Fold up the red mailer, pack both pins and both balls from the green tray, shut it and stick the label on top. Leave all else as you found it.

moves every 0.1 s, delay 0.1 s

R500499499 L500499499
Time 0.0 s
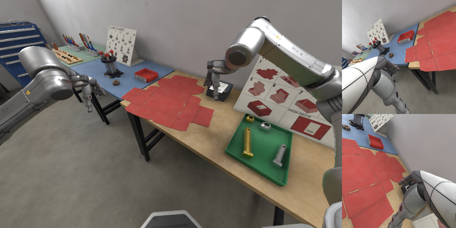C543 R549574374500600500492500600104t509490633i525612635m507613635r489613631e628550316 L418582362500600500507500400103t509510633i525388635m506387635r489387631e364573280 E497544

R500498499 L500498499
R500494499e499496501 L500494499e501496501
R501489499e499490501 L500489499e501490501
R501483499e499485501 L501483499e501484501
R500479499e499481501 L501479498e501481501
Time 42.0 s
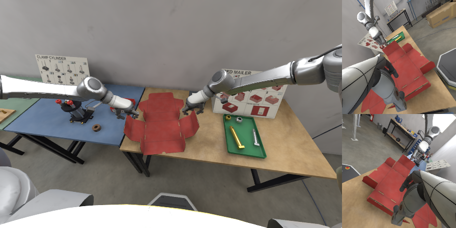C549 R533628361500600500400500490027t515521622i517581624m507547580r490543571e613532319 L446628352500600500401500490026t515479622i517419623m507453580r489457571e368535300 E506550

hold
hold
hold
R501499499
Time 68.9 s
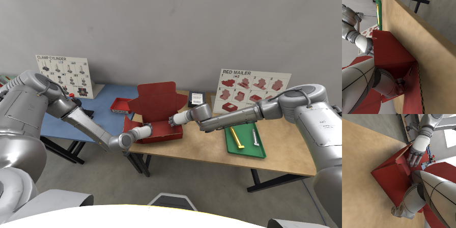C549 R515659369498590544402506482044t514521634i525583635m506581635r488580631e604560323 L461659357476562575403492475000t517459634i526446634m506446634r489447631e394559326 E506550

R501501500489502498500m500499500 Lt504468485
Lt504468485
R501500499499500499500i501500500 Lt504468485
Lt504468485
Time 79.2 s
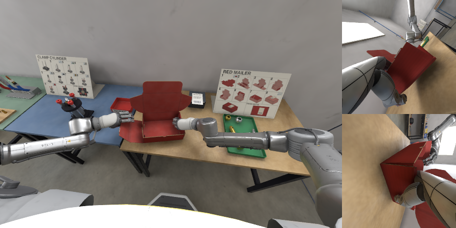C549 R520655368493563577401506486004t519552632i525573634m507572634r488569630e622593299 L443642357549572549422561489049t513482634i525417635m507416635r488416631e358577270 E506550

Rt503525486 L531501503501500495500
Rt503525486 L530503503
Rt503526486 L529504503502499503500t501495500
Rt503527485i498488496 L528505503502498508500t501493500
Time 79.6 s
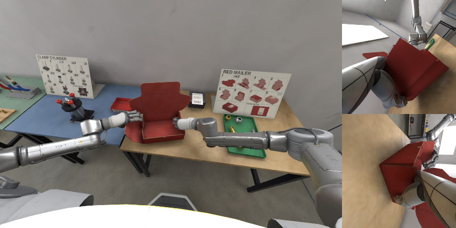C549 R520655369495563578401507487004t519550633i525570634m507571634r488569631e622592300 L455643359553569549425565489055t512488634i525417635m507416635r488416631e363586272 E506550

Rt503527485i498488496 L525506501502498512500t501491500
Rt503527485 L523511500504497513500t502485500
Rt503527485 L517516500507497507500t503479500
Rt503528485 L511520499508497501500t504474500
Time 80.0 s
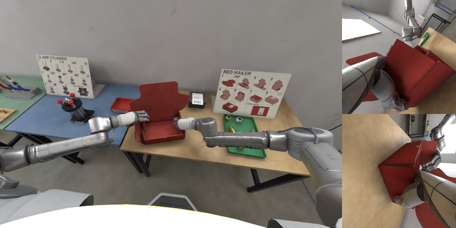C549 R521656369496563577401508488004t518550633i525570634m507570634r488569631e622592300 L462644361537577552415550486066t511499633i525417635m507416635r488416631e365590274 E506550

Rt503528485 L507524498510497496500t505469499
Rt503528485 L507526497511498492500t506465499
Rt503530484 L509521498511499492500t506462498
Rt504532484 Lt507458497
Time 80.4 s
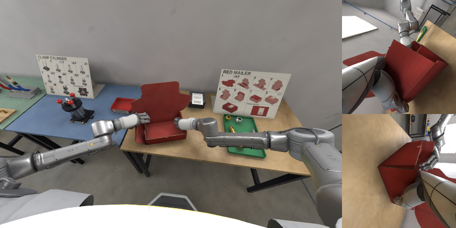C549 R522656370496563578401508488005t518545634i524565633m507567633r488567630e623593299 L460649361535575556416551483067t510500633i525417635m507416635r488416631e367598268 E506550

Rt504534483r500500501 Lt508455496
Rt504534483 Lt508454495
Rt504534483r500501501 Lt508454496
Rt504535483r500504501 Lt508455496
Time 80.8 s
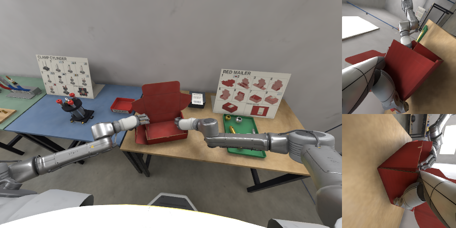C549 R523656370495561579401508488005t517543635i524563632m507566633r488567631e623594298 L460650360535575556416552483065t511498633i525417635m507416635r488416631e367598267 E506550

Rt504535482 Lt508456496
Rt504535482
Rt504535482r500498499 Lt507456496
Rt504535482r500496499 Lt507457497
Rt504535482
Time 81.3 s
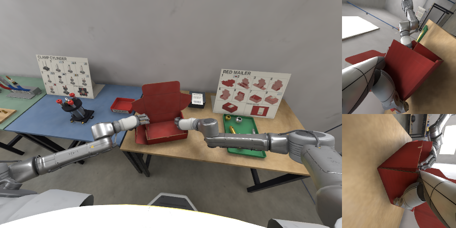C549 R523656370495561579401508488005t517543635i524563632m507566633r488570631e623594298 L460650360535575556416552483066t511499633i525417635m507416635r488416631e367598267 E506550

Rt504535482r500499500
Rt504535482r500503501
Rt504535482 Lt507457497
Rt504535482 Lt507458498
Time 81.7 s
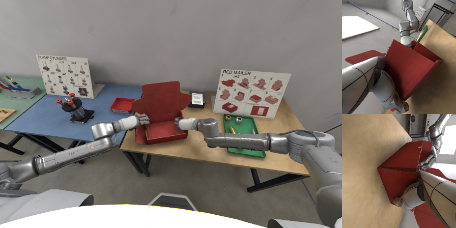C549 R522656370495561579401508488005t517543635i524563632m507566633r488569631e623594298 L460650360535575556416552483066t511499633i525417635m507416635r488416631e367598267 E506550

Rt504535483r500500499
Rt504535483r500499499
Rt504535483r500498499
Rt504535482r500497499
Rt504535482
Rt504535482
Rt504535483r500500501
Rt504535483r500501501
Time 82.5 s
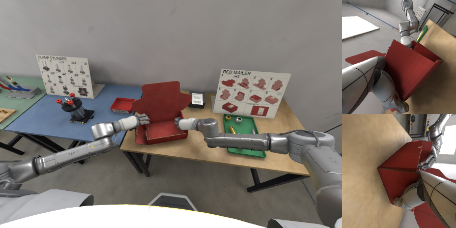C549 R522656370495561579401508488005t517543635i524563632m507566633r488569631e623594298 L460650360535575556416552483067t510500633i525417635m507416635r488416631e367598267 E506550

Rt504535483r500502501
Rt504535482r500503501
Rt504535482
Rt504535483r500501500
Rt504535483
Rt504535483r500499499 L513508500
Rt504535483r500498499
Rt504535483
Rt504535483r500498500
Rt504535483
Rt504535483r500500501
Rt504535483r500503501
Rt504535483r500504501
Rt504535483
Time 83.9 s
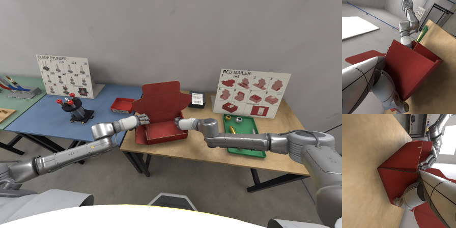C549 R522656370495561579401508488005t517543635i524563632m507566633r488569631e623594298 L460650360535575556416552483067t510500633i525417635m507416635r488416631e367598267 E506550

Rt504535483r500500499
Rt504535483r500497499
Rt504535483r500496499
Rt504535483
Rt504535483r501500500
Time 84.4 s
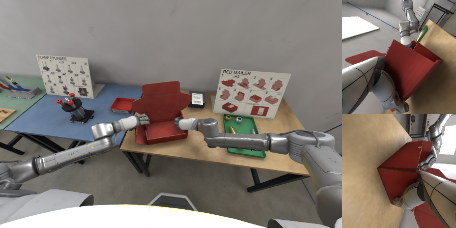C549 R522656370495561579401508488005t517543635i524563632m507566633r489567630e623594298 L460650360535575556416552483067t510500633i525417635m507416635r488416631e367598267 E506550

Rt504535483r500503501
Rt504535483
Rt504535483r500501500
Rt504535483
Rt504535483r500499499
Rt504535483r500498500
Rt504535483r500498500
Rt504535483
Rt504535483r500503501
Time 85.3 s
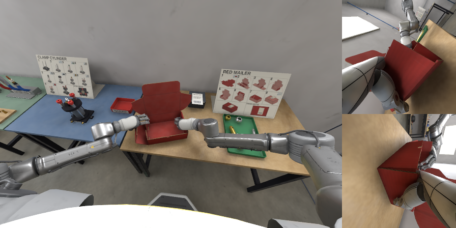C549 R522656370495561579401508488005t517543635i524563632m507566633r489567630e623594298 L460650360535575556416552483067t510500633i525417635m507416635r488416631e367598267 E506550

Rt504535483
Rt504535483
Rt504535483r500500499
Rt504535483r500499499
Rt504535483r500498499
Rt504535483r500497499
Rt505535483
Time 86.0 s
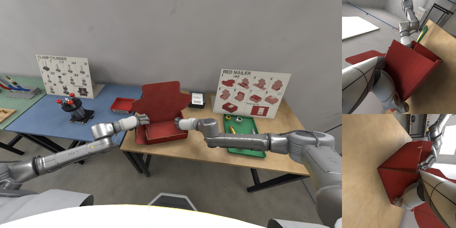C549 R522656370495561579401508488005t517543635i524563632m507566633r489568630e623594298 L460650360535575556416552483067t510500633i525417635m507416635r488416631e367599267 E506550

Rt505535483
Rt505535483r500500501
Rt505535483r500501501
Rt505535483r500502501
Rt505535483r500503501
Rt505535483
Rt505535483r500501500
Rt505535483
Rt505535483r500499499
Rt505535483r500498499
Rt505535483
Rt505535483r500498500
Rt505535483
Rt505535483r500500501
Rt505535483r500503501
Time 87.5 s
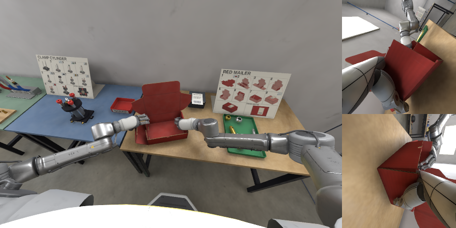C549 R522656370495561579401508488005t517543635i524563632m507566633r489567631e623594298 L460650360535575556416552483067t510500633i525417635m507416635r488416631e367599267 E506550

Rt505535483r500504501
Rt505535483
Rt505535483r500500499
Rt505535483r500497499
Rt505535483r500496499
Rt505535483
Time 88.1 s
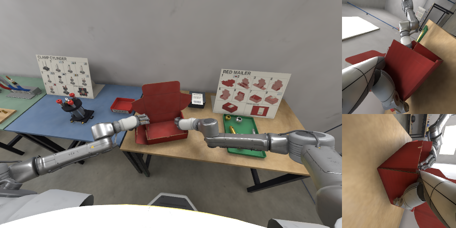C549 R522656370495561579401508488005t517543635i524563632m507566633r489569630e623594298 L460650360535575556416552483067t510500633i525417635m507416635r488416631e367599267 E506550

Rt505535483r500501500
Rt505535483r500503501
Rt505535483
Rt505535483r500499500
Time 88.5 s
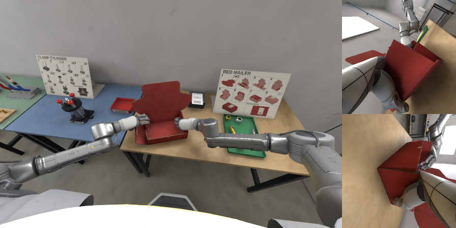C549 R522656370495561579401508488005t517543635i524563632m507566633r489569631e623594298 L460650360535575556416552483067t510500633i525417635m507416635r488416631e367599267 E506550

Rt505535483r500499499
Rt505535483
Rt505535483
Rt505535483r500498500
Rt505535483
Rt505535483
Rt505535483r500503501
Rt505535483r500504501
Rt505535483
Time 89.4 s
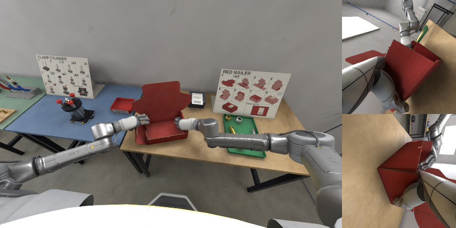C549 R522656370495561579401508488005t517543635i524563632m507566633r489568631e623594298 L460650360535575556416552483067t510500633i525417635m507416635r488416631e367599267 E506550

R492500499504497502500t505535483r500499500 L510504499509501497500
R494500500504496502500t505535483r500497499 L507499497508500497500
R496502500504495502500t504535483 L504494495508499498500
R499503500504494502500t504535483r500501500 L501491494507498499500
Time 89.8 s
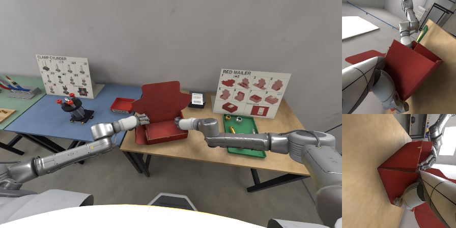C549 R522656370493561579401508486005t517543635i524563632m507566633r489568631e623593298 L460648359534575556416552482064t511496634i525417635m507416635r488416631e367599264 E506550

R501503500t504534483 L496489494505499500500t502483501i500503500m500502500r500502500
R502505501503495502500t504533483 L491488494504500502500t501480499i499510499m500506499r500505500
R502505501t504532484i499492498r500499500 L484486494501502506500t501471495i499516497m499509498r500505500
Rt503530484i499490497 L479485492498503509500t501469494i499517496m499509497
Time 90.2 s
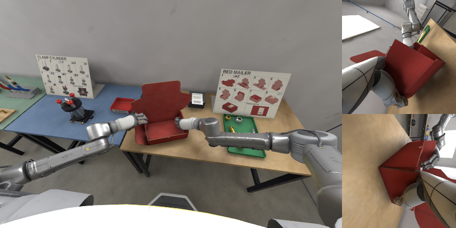C549 R522656370491560579402508482004t518547634i524567633m507567633r489569631e623592298 L457644356532576556416550480054t512488635i525417635m507417635r488419631e363593262 E506550

Rt504531484m500496499r500497499 L477481492496503512500t502470493i498525495m499517496r500503500
Rt503529485r500496499 L478478493495503514500t501480496i497524496m500516497r500505500
Rt503527486r500496499 L480475493493502516500t499491498i497523497m500517497r500506500
R503503500t503528485 L487474493492502516500t497516503i501488502m501492502r500495500
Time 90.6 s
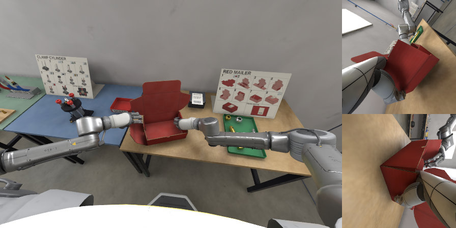C549 R523656370490561579402507482004t519551633i524571634m507570634r489568631e624592298 L449636352520585549408533480015t517463631i524435632m506429633r488424631e356570269 E506550

Rt503529484m499495498r500499500 L487477493493502515500t497519503i501481503m500487502r500491500
Rt503529484 L482480493494502511500i501485502
Rt503529484 L473488491496501504500t499505500
Rt503529484r500501500 L465495491499500495500t500501500
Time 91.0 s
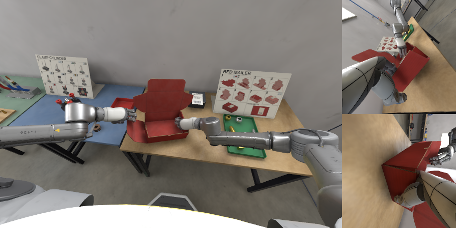C549 R522656370488561578402506480004t519551633i524571634m506570634r489567631e624592297 L442628349506591541403515480048t513482634i525417635m506417635r488416631e354546272 E506550

Rt503529484 L471500493500500493500
Rt503529484 L486501496
Rt503529485r500497499
Rt503529485
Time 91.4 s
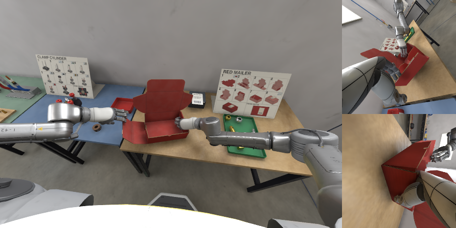C549 R523656370488561579402506480004t519551633i524571634m506570634r489568631e624592298 L432628347512591540404521480050t513482634i525416635m506416635r488416631e354540268 E506550

Rt503528485
Rt503529484r500499500
R500503500504501499500t503529484
R498503499505506495500t503529484
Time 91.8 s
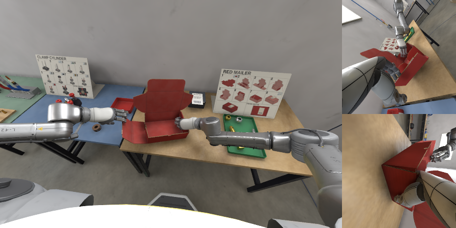C549 R523656370488561578402507480003t519551633i524572634m506570634r489567631e624592298 L433628347511591540404521480050t513482634i525416635m506416635r488416631e354540268 E506550

R496502498506509491500t503528484r500499500
R495502498506509487500t503529484
R495502499506506487500t503529484r500497499
R497502499505503492500t503529484
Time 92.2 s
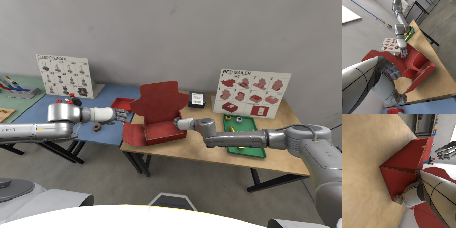C549 R522656370506558581403522491004t519551633i524571634m506570634r489568631e618589305 L432628347511591540404521480050t513482634i525416635m506416635r488416631e354540269 E506550

Rt503529484r500499500
Rt503529484
Rt503529484
Rt503529484r500501500 L496502499
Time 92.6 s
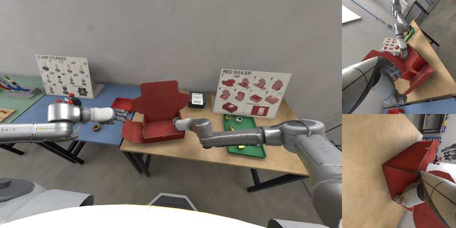C549 R521656369509557582404526493004t519551633i524572634m506570634r489568631e617589305 L432628347511591540404521480050t513482634i525416635m506416635r488416631e354540268 E506550

Rt503529484 L480509503501501497500
Rt503529484 L466516505502502495500
Rt503529484m500495499r500498499 L465522507503502494500
Rt503529484 L475528507503502493500
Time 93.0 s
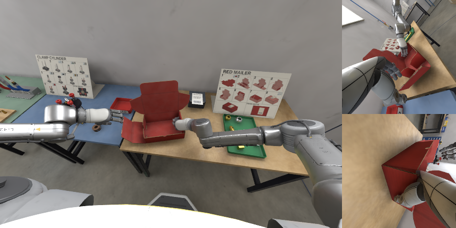C549 R521656369509557582404525493004t519551633i524572634m506570634r489568631e617589305 L423632349516589542405526482050t513482634i525416635m506416635r488416631e354538270 E506550

Rt503529484 L492535509504500491500
Rt503529484r500498500 L506538509505499491500
Rt503529484 L516535507504499490500
Rt503529484r500499500 L520527504503499491500
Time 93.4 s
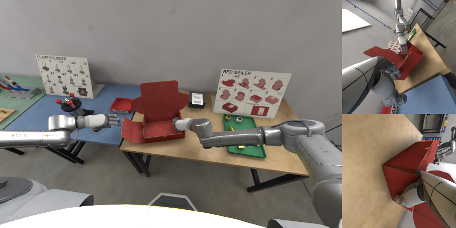C549 R521656369509557582404525492004t519551633i524572634m506570634r489567631e617589305 L421647353528584547409539485050t513482634i525416635m506416635r488416631e355554274 E506550

Rt503529484r500501500 L519510502502499493500
Rt503529484 L517495501501499496500
Rt503529484 L516486501501500497500
Rt502529484r500498499 L516486501501500497500
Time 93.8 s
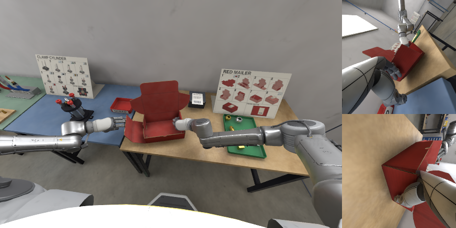C549 R521656369509557582404526493004t519551633i524572634m506570634r489568631e617589305 L429649354536580549414548485050t513482634i525416635m506416635r488416631e356559275 E506550

Rt502529484 L517487502501500496500
Rt502529484 L520488502501500495500
Rt502529484 L523489503501500494500
Rt502529484 L524491503501500493500e504510507
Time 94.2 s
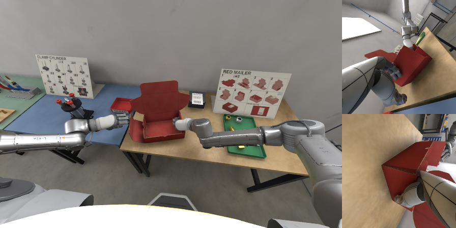C549 R521656369509557582404525492004t519551633i524572634m506570634r489567630e617589305 L436644356541577550417553486049t513482634i525416635m506416635r488416631e356562276 E506550

Rt502529484 L525492503501500492500
Rt502529484 L524494503502500492500
Rt502529484 L516497501501500495500
Rt502529484
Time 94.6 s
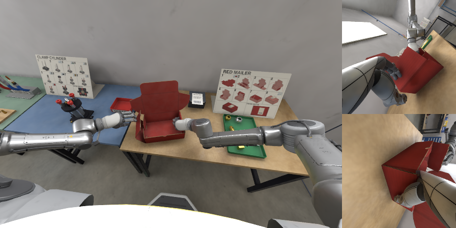C549 R521656369509557582404525492004t519551633i524572634m506570634r489567630e617589305 L446641357549571551423562487049t513482634i525417635m506416635r488416631e358567278 E506550

Rt502529484
Rt502529484
Rt502529484 L503499500i500498500
Rt502529484 L513501501501500499500
Rt502529483 L524502503501500497500
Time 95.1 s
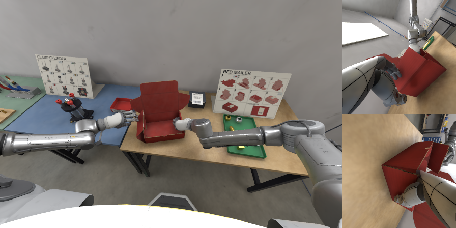C549 R521656369509557582404526492004t519551633i524572634m506570634r489567630e617589305 L447641358549571551423563487049t513482634i525417635m506416635r488416631e359568279 E506550

Rt502529483 L529503503500500496500i501499501
Rt502529483 L529503504500500498500
Rt502529484r500499500 L526504503501498505500
Rt502529484 L525505502502498511500
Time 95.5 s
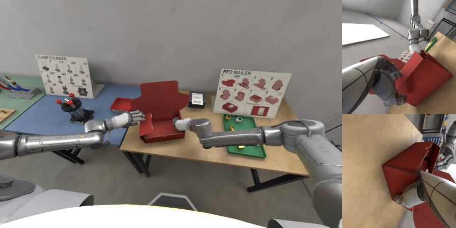C549 R521656369509557582404526493004t519551633i524572634m506570634r489567630e617589305 L459643360551569552426565487050t513482634i525415636m506416635r488416631e362579280 E506550

Rt502529484 L522505499502498513500
Rt502529484 L515506499502497512500
Rt502529484 L506510499503496508500i500501499e525559463
Rt502529484 L502514499505496503500i500502499e519536476
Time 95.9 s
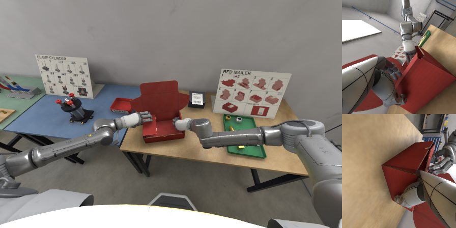C549 R521656369509557582404526493004t519551633i524572634m506570634r489567631e617589305 L466646360538575555416553486051t513483634i525415636m506416635r488416631e370603266 E506550

Rt502529484 L500516499506496498500
Rt502529484 L499515499506496496500t500498500
Rt502529484 L499509499
Rt502529484 L500503499502499499500t500499500i500502500
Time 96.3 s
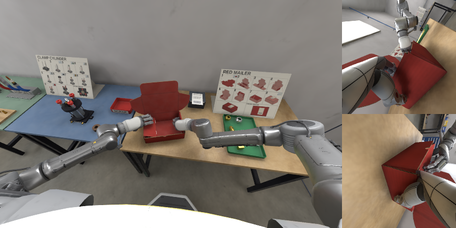C549 R521656370509557582404526493004t519551633i524572634m506570634r489567631e617589305 L466652361536569562418556486050t513482634i525416635m506416635r488416631e373609261 E506550

Rt502529484
Rt502529484r500500501
Rt502529484 L500501499500500502500i499500500m500502500r500502500
Rt502529484 L501502499498501507500m500504500r500505500
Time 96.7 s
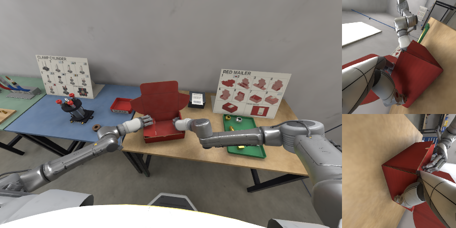C549 R521656370509557582404526493004t519551633i524572634m506570634r489567631e617589305 L465652361536569563418556486050t513482634i525416635m506416635r488416631e373609261 E506550

Rt502529484r500503500 L501503500497501512500m500504500
Rt502529484 L501504500496500515500i501500500m500504500r500505500
Rt502529484r500501500 L500504499496500515500t500492499i500504500m500501500r500502500
Rt502529484r500496499 L500504500496500515500t502479496i500511499m500504499
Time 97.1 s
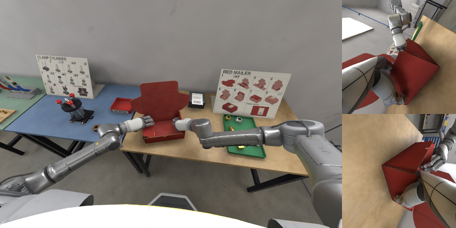C549 R521656369509557582404525493004t519551633i524572634m506570634r489570631e617589305 L465654360525577559410541484048t513482634i525415635m506420635r488421631e378615259 E506550

Rt502529484 L501504500496500515500t503468492i499518497m500507498
Rt501529484r500497499 L501504500496500515500t502472491i499517496m500508497
Rt501529484r500501500 L502504499496501515500t502473491i499518496m500510498r500501500
Rt501529484 L503505499496501515500t501475491r500504500e510505517
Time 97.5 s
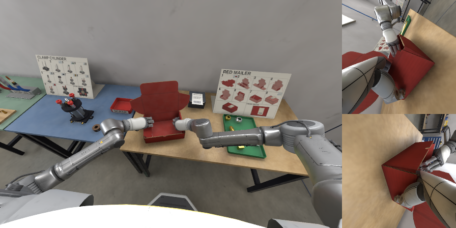C549 R521656369509557582404526493004t519551633i524572634m506570634r489567631e617589305 L464656361507584555403520483026t516467632i524424634m506425633r489422631e382617264 E506550

Rt501529484 L504505499496501514500t501476492i499515497m500508500r500506500e511505518
Rt501529484r500498499 L504506499496501514500t501475491i499513497m500506499r500507500
Rt501529484 L503507499496501513500t501475491i499512497m500505499r500506500
Rt501529484 L502507498497500508500t501475490i499512497m500505499r500505500
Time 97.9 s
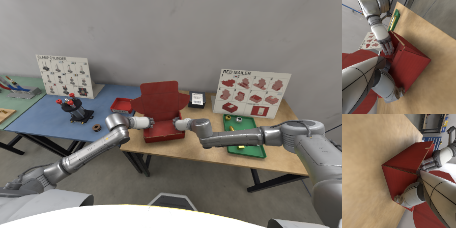C549 R521656370509557582404526493004t519551633i524572634m506570634r489568631e617589306 L463657361490586550401498484014t517463631i524432633m506433633r489428631e385618271 E506550

Rt501529484 L501506498498500503500t501475490
Rt501529484 L500505498t500475490i499510497m500504500r500503500
Rt501529484 L499504497t500476491m500504500
Rt501529484 L499504497t499477491i499510497m500505499r500503500
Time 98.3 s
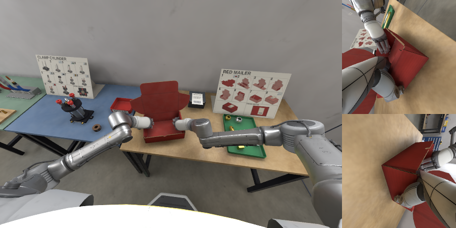C549 R521656370509557582404526493004t519551633i524572634m506570634r489567630e617589306 L462658361486586549402493483006t517459631i524435633m506436633r489433631e385617272 E506550

Rt501529483m501496498 L500504497t499478491i499511497m500506499r500503500
Rt501529483 L499503497t498479491i499511497m500507498r500503500
Rt501529484 L498503497t498479491i499512496
Rt501529484 Lt498478491i499513496m500508498r500505498
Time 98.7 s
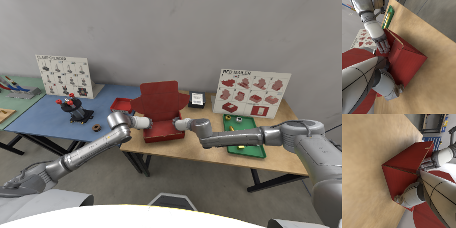C549 R521656369509557582404525493004t519551633i524572634m507570634r489567630e617589305 L461657360486586549402493484004t518456631i524436634m506436634r489436631e384617271 E506550

Rt501529484 L499504498t498479491m500509497
Rt501529484 Lt497478491i498514495
Rt501529484 Lt497478490m499510497
R501503499t500526486i499487496m500497499r500499500 L498505498501500501500t496481492i498512496m499508497r500503499
R501504499t499521490i500490498m500498500 L499506498507500502500t495486495i499508497m499506498
R501506499504500499500t499517492i500492498m500499500r500500501 L499507498512501502500t494491496i499506498m500505498r500502499
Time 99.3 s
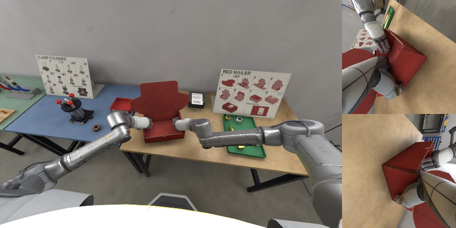C549 R521656370509557582404525493004t519551633i524572634m507571634r489567631e616589305 L461657360486585550402493484003t518456632i525436634m506436634r488436631e384618270 E506550

R500507499t498514494i500494499m500500501r500501500 L499507498515501502500t493494498i499504499
R501508499505500499500t501510496i500495500m499499500 L498508499516501503500t494495498i500503499m500504498r500501500
R501509499t500509497i500496500m499500500r500501500 L499507499517501503500t494496499i500502500m500504499
R501511499506500499500t500508497 L499507500517501503500t495497499i500502500m500503499
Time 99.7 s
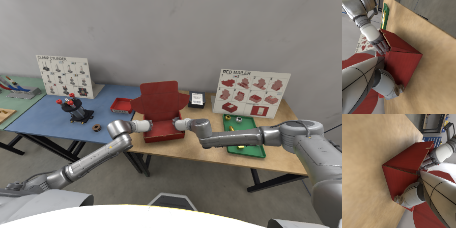C549 R521656370509556582404526493006t519550633i524573635m507571635r489568631e616590306 L461658361484572567402493484005t517458632i525436634m507436634r488437631e388624260 E506550

R501512499507500500500t500507497i500496499 L499508500518502503500t500496499m500502500
R501513499507499500500t500507497i500497499 L498511499518502503500t500495499
Rt500507497 L498512498515502502500t500494499
R501512499t500507498 Lt500494498i500502499
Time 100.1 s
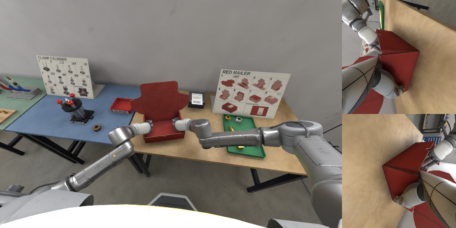C549 R520657370508557582404526492007t518549633i524573635m506571634r489569631e616590307 L462657362481561577402493482007t517460633i525437635m507437635r488438631e392628255 E506550

Rt500506498m500501500 Lt500493498m500502499
Rt500506498 L497513499511503501500t500493498m500502500
R501511499509500500500t500506498 Lt500493498
Rt500506498i501497500 Lt500494498
